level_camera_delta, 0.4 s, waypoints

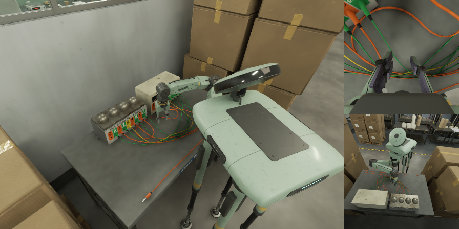R -46 851 910, -3 100 7, 93 1 36, 44. Base. Camera 952, 2 67 75, 100 -3 0

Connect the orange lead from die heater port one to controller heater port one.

R641501565500534499500 B500500500
